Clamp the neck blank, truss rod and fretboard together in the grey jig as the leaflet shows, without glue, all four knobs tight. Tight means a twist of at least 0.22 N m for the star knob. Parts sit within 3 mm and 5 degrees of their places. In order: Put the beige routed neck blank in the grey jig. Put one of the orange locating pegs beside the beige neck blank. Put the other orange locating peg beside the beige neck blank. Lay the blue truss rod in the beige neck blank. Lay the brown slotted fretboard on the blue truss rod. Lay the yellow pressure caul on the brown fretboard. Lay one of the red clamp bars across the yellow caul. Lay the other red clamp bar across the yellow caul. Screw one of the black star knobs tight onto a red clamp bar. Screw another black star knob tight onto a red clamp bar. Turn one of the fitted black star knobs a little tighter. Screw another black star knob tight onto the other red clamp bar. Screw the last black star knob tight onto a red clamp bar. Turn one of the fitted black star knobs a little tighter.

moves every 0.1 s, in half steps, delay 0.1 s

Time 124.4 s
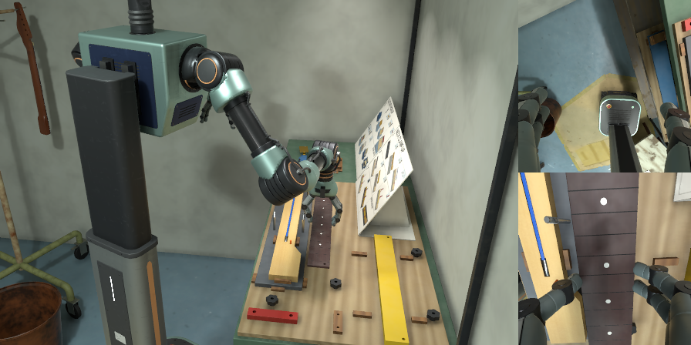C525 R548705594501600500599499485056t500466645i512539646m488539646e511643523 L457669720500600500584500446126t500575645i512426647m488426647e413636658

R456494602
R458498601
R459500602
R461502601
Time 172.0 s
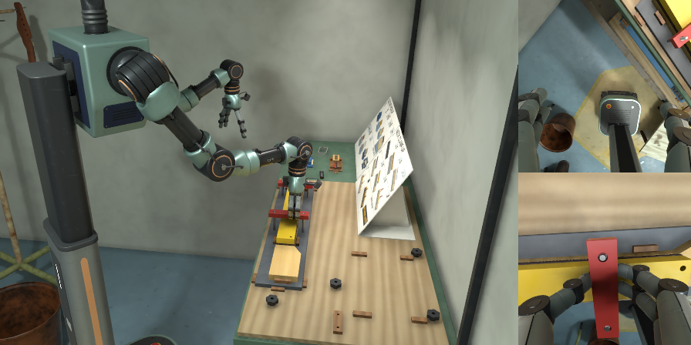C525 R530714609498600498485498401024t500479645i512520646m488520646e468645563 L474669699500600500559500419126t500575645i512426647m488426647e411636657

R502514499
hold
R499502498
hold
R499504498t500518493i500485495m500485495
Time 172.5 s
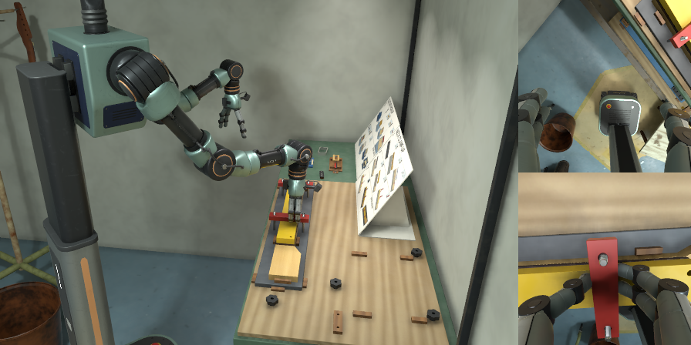C525 R530715609498600499485498401024t500479645i512520646m488520646e468645564 L474669699500600500559500419126t500575645i512426647m488426647e411636657

Rt500506498i500495498m500495498
Rt500499500i500501500m500501500
Rt500498500i500502500m500502500
Rt500497500i500502500m500503500
Rt500496500i500503500m500503500
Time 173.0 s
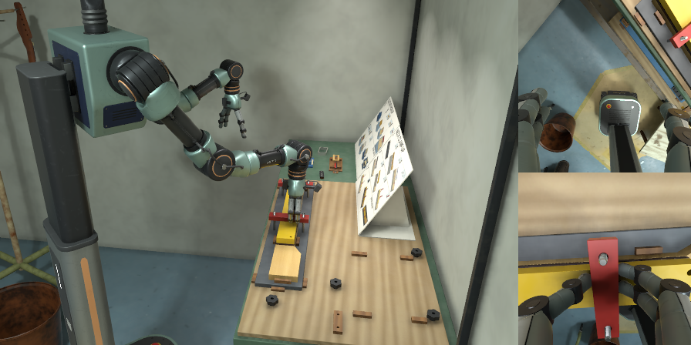C525 R530715609498600499485498401027t500478645i512522646m488523646e468645564 L474669699500600500559500419126t500575645i512426647m488426647e411636657

Rt500493501i500505500m500505500
Rt500492501i500506500
Rt500492501
Rt500493501i500502500
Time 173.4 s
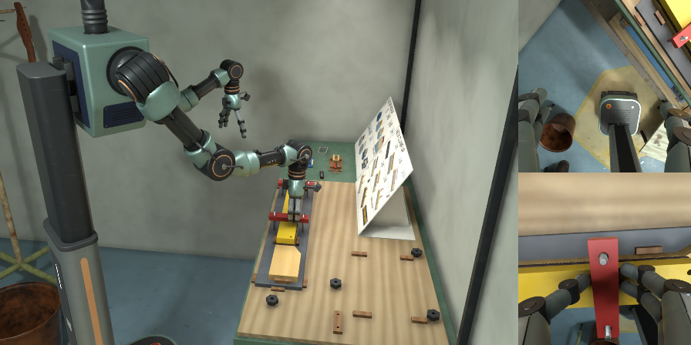C525 R530715609498600499485498401038t500472645i512528646m488528646e468645564 L474669699500600500559500419126t500575645i512426647m488426647e411636657

R502502499
R502492499t500496501
R500480497
R500462497502500499500t500502500
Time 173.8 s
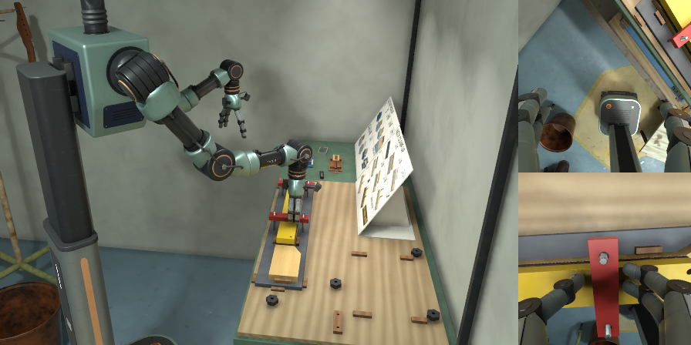C525 R530714610498600499485498401045t500467646i512529646m488528646e468645563 L474669699500600500559500419126t500575645i512426647m488426647e411636657

R500450497t500503500
R503452497502500499500t500503500
R502464499502500499500t500502500
R502480499
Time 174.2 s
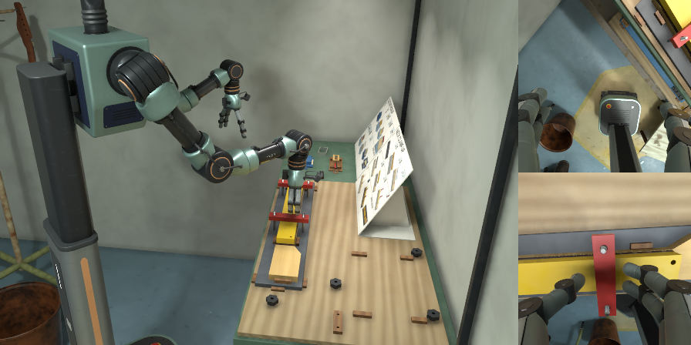C525 R530704609499600500485500401042t500469646i512529646m488528646e467646562 L474669699500600500559500419126t500575645i512426647m488426647e411636657

hold
R500502497
hold
R499504493500498500500t500499500m500501501
R496506475500488500500
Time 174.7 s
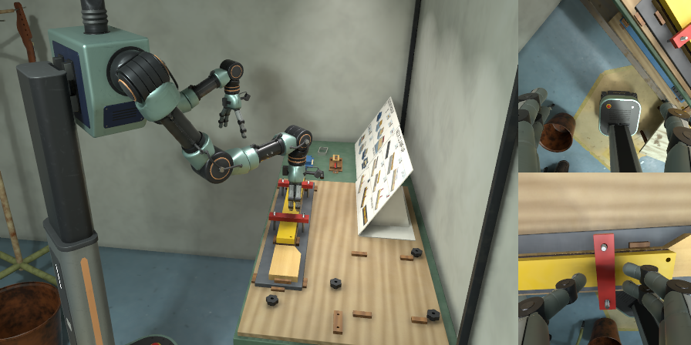C525 R530703610499600500485500401041t500470646i512529646m488528646e467646562 L474669699500600500559500419126t500575645i512426647m488426647e411636657

R489510452500474500500m500501500
R482516424500454500500
R478522402500438500500
R474524392500424500500
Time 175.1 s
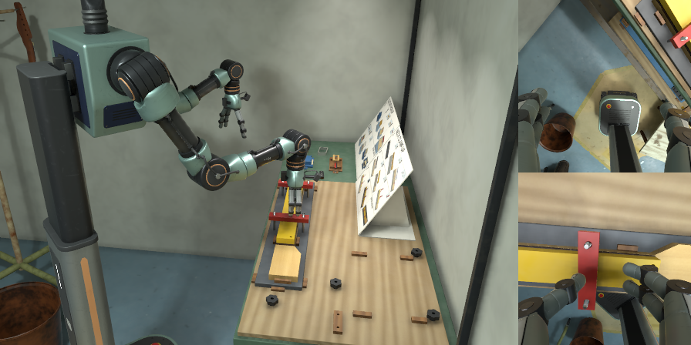C525 R528704601500600500503500400043t500469646i512529646m488529647e464650554 L474669699500600500559500419126t500575645i512426647m488426647e411636657

R476522391501416502500
R476522391501406502500
R475524389500398500500
R474524392500394500500
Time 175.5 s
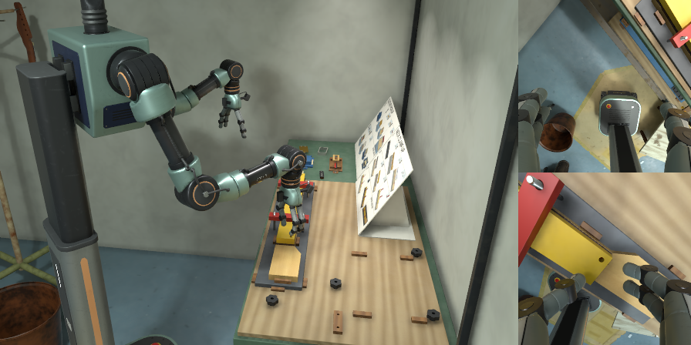C525 R522709575500600500567500426043t500469646i512529646m488529646e457654526 L474669699500600500559500419126t500575645i512426647m488426647e411636657

R475526389500388500500
R476524394501392502500
R475524389500396503500
R476524391500404500500
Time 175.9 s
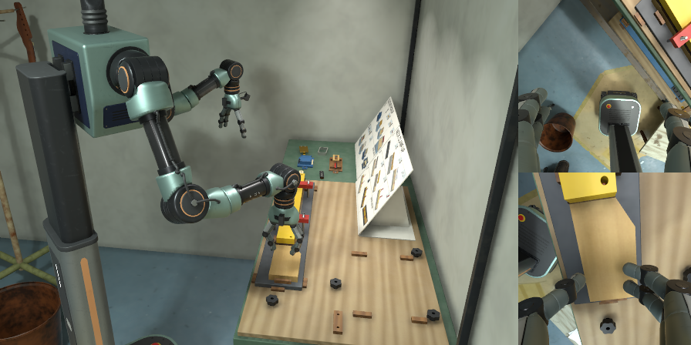C525 R517714552500600500600500496043t500469646i512529646m488529646e454647501 L474669699500600500559500419126t500575645i512426647m488426647e411636657

R476524391500412500500
R474526392500420500500
R478526400501432502500
R482526417501446502500
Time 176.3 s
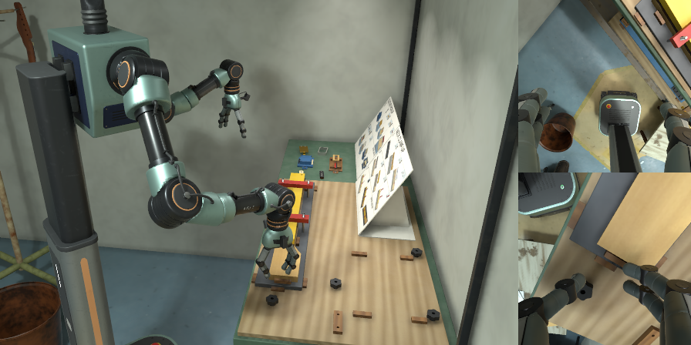C525 R512718532500600500587500549043t500469646i512529646m488529646e453635485 L474669699500600500559500419126t500575645i512426647m488426647e411636657

R489520442500464500500
R495512468500482500500
hold
hold
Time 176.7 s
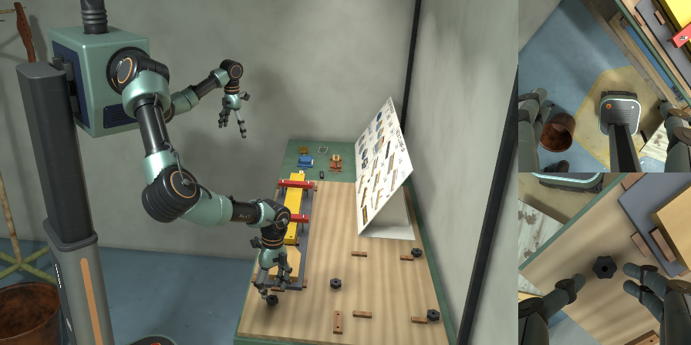C525 R509721519500600500569500572043t500469646i512529646m488529646e454626476 L474669699500600500559500419126t500575645i512426647m488426647e411636657

R503504500
R503508500
R503526500
R503544500
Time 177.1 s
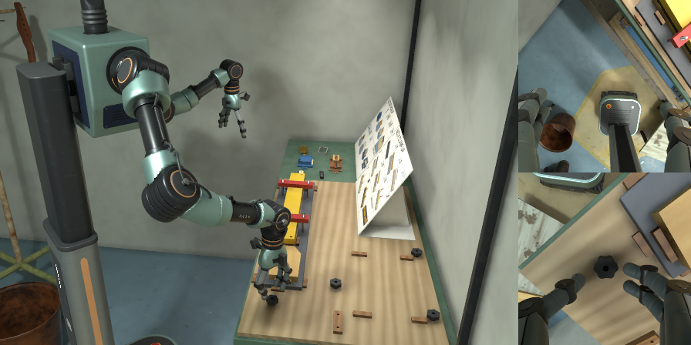C525 R509721519500600500569500572043t500469646i512529646m488529646e454626476 L474669699500600500559500419126t500575645i512426647m488426647e411636657

R500546500500502500500
R500538500
R502522499
hold
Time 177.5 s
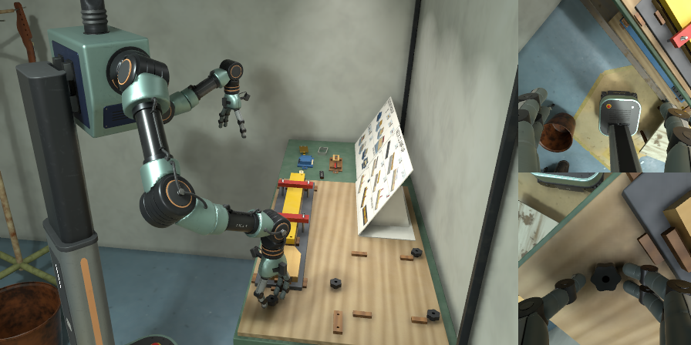C525 R509729519500600500570500572043t500469646i512529646m488529646e450634482 L474669699500600500559500419126t500575645i512426647m488426647e411636657

hold
hold
Rt500505500i500496501m500495500
hold
Rt500505500i500495500m500495500
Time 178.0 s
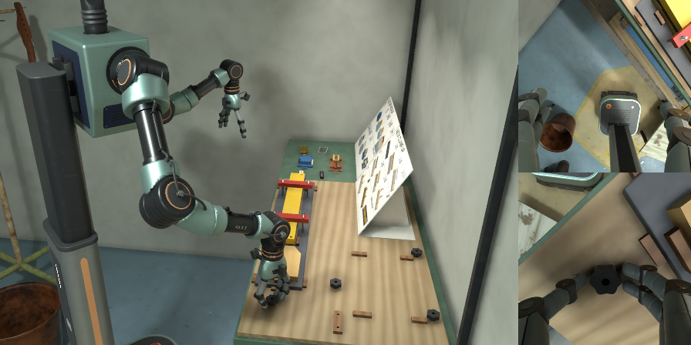C525 R509730519500600500570500572037t500472646i512527647m488526646e450634482 L474669699500600500559500419126t500575645i512426647m488426647e411636657

Rt500506500i500494500m500495500
Rt500505500i500494500m500495500
Rt500506500i500495500m500495500
Rt500502499i500498499m500499500
Rt500508497i500494498m500496499
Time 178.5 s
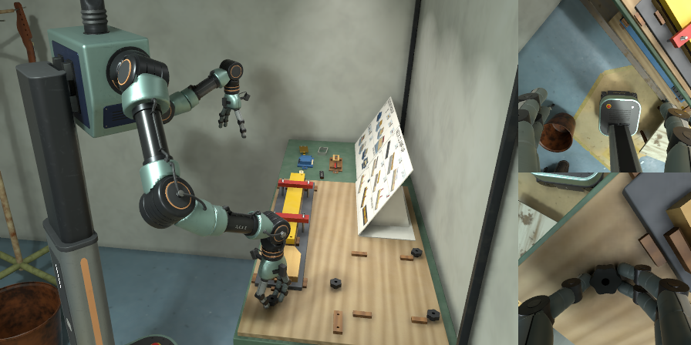C525 R509730519500600500570500572028t500476646i512523647m488522647e450634482 L474669699500600500559500419126t500575645i512426647m488426647e411636657

Rt500514495i500489496m500491497
Rt500517494i500486496m500488496
R502496499i500486495m500488496
R503484500t500516494i500485495
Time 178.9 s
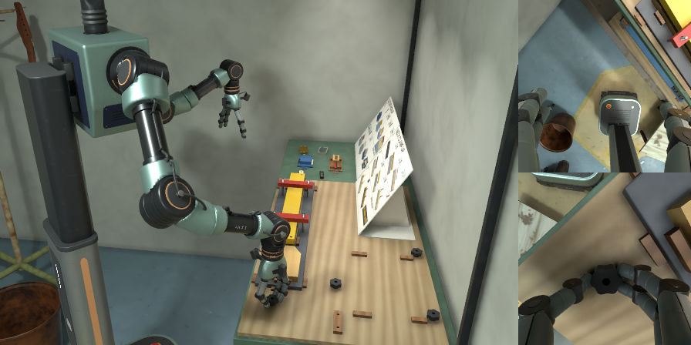C525 R509730519500600500570500572026t500478645i512522647m488521646e450634482 L474669699500600500559500419126t500575645i512426647m488426647e411636657

R502474499t500514495i500487496m500491497
R500468500t500511496i500489497m500493498
R500472500
hold
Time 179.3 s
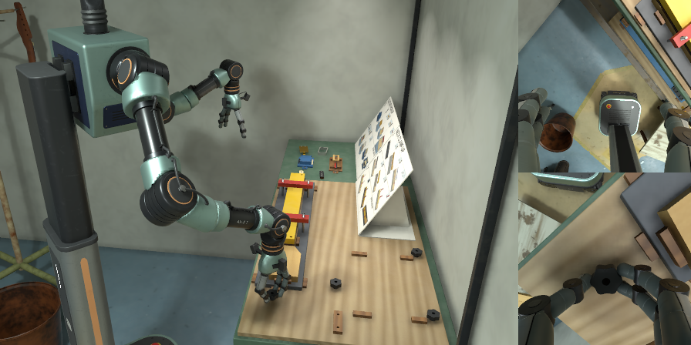C525 R509724519500600500570500572026t500478645i512522647m488521646e453628478 L474669699500600500559500419126t500575645i512426647m488426647e411636657

hold
hold
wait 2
R504504499
hold
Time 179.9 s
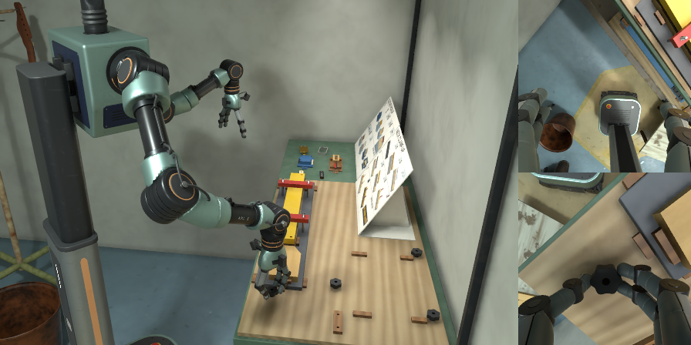C525 R509723519500600500570500572026t500478645i512522647m488521646e453628477 L474669699500600500559500419126t500575645i512426647m488426647e411636657

hold
hold
R509494518500482500500
R518482542500462500500
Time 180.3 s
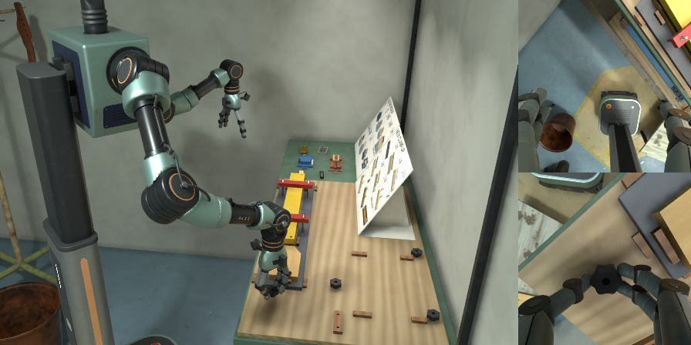C525 R509722521500600500566500575026t500478645i512522647m488521646e453629478 L474669699500600500559500419126t500575645i512426647m488426647e411636657

R528470570500436500500
R532464587500414500500
R534462590500400500500t500513496m500492498
R534464586500394500500t500515495i500487496m500490497
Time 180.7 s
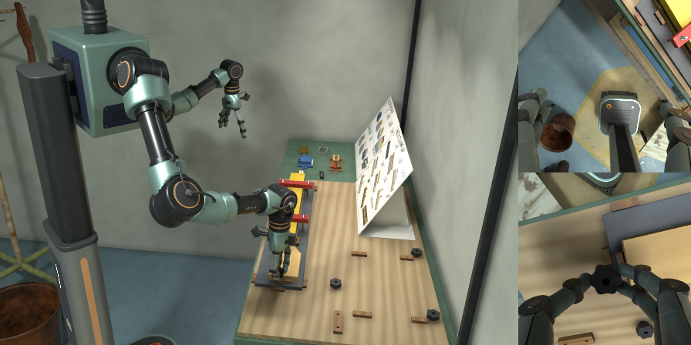C525 R515714537500600500515500599026t500478645i512522647m488521646e455638489 L474669699500600500559500419126t500575645i512426647m488426647e411636657

R532464584498390501500t500516494i500485495m500489496
R532464584500388500500
R533464589500392500500t500516494
R534466590500400500500
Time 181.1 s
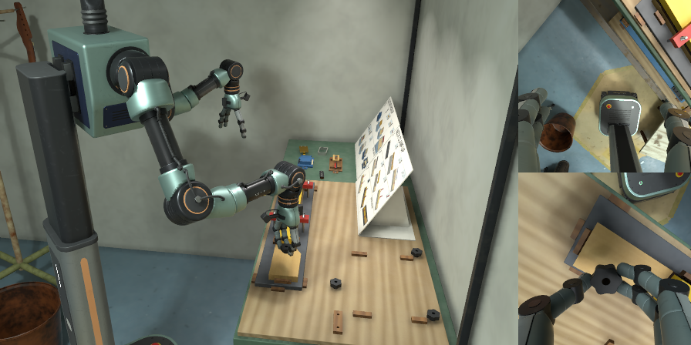C525 R522706555500600500440500580026t500478645i512522647m488520646e459648507 L474669699500600500559500419126t500575645i512426647m488426647e411636657

R531470583500416500500
R523482561500442500500
R514492533500468500500
Rt500512496i500488497m500492498
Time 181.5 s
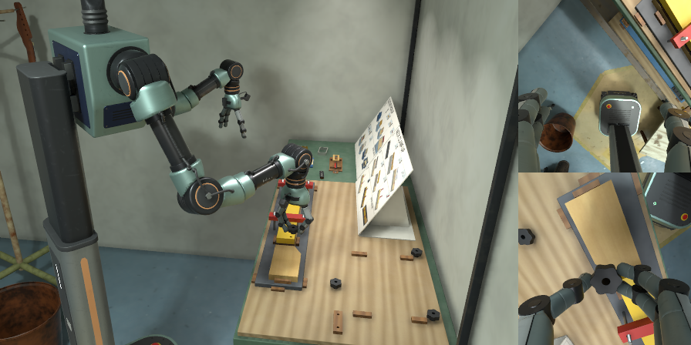C525 R527701570500600500411500545026t500478645i512522647m488520646e463651523 L474669700500600500559500419126t500575645i512426647m488426647e411636657

R500502497t500511496i500489497m500493498
hold
hold
hold
hold
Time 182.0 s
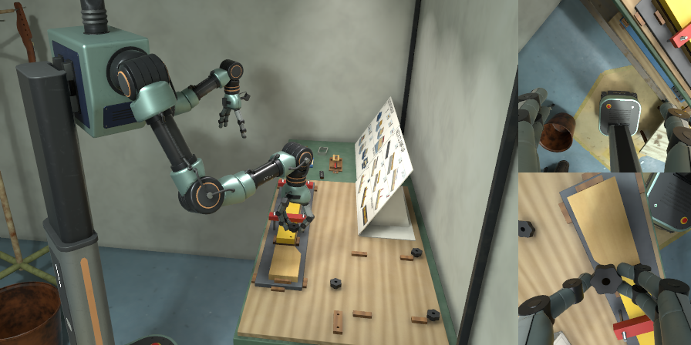C525 R527701570500600500411500545026t500478645i512522647m488520646e463651523 L474669699500600500559500419126t500575645i512426647m488426647e411636657

hold
hold
B501499502
B505496511
B511491525
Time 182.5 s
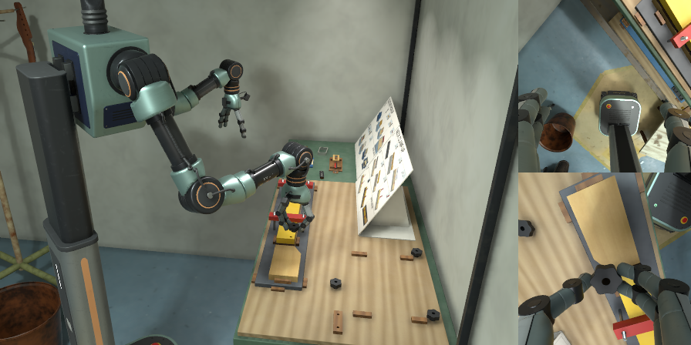C525 R527701571500600500410500544026t500478645i512522647m488520646e465651524 L473669700500600500560500420126t500575645i512426647m488426647e411636657

R503504500 B518486540
B524481554
B529478563
B533476571
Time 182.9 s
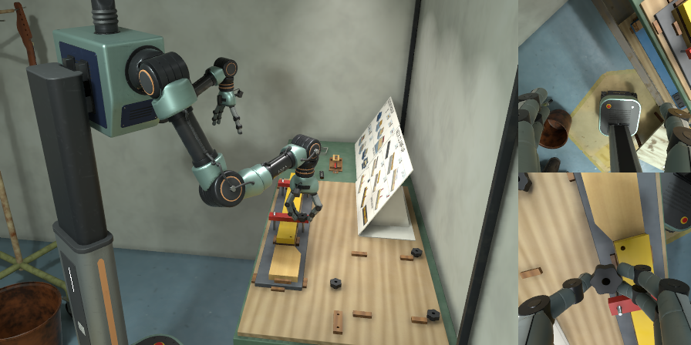C525 R536701588500600500406500533026t500478645i512522647m488520646e477651532 L467669710500600500569500428126t500575645i512426647m488426647e411636660

B535475575
B533476573
B533476572
B529478565
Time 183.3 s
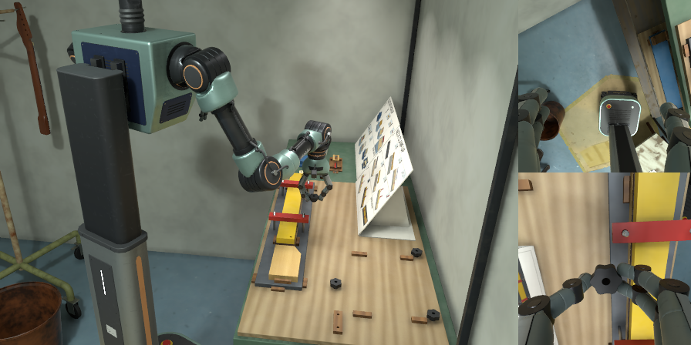C525 R549701627500600500400500509026t500478645i512522647m488520646e506651561 L452669728500600500585500447126t500575645i512426647m488426647e409636666

B525480557
B520485544
B514490530
B507495515
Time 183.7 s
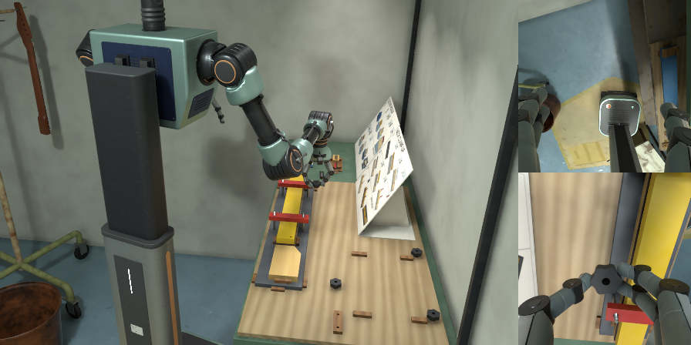C525 R552702650500600500400500495026t500478645i512522647m488520646e518651577 L443669737500600500591500459126t500575645i512426647m488426647e407637669

R495498497
hold
hold
hold
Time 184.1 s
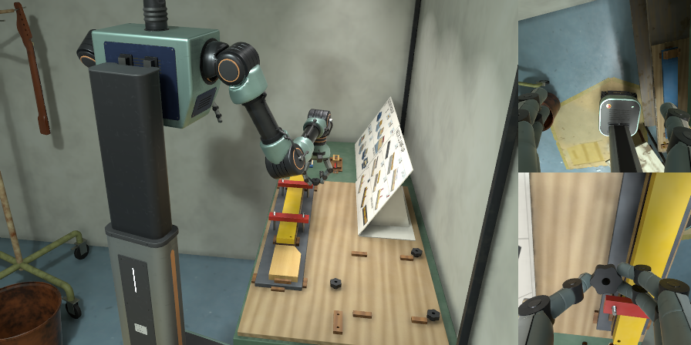C525 R551701650500600500400500495026t500478645i512522647m488520646e518651578 L441669737500600500591500459126t500575645i512426647m488426647e407637669

hold
hold
hold
hold
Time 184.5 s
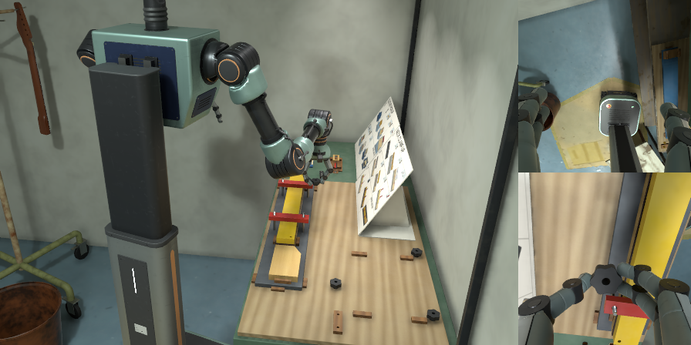C525 R552701651500600500400500495026t500478645i512522647m488520646e518651578 L441669737500600500591500459126t500575645i512426647m488426647e407637669

hold
hold
R494502515500486500500
R491502533500468500500
